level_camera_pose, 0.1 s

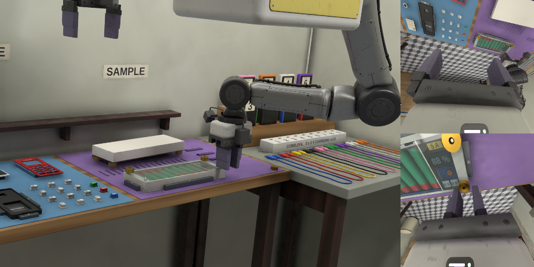R 99 364 1311, 0 100 0, 74 0 67, 22. L -224 73 1200, 0 100 0, 68 0 73, 94. Base. Camera 405, 2 22 98, 100 -9 0
R525591578500600500574500567022 L444518550500600500568500573094 B500500500

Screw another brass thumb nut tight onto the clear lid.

R521591581500600500574500567000
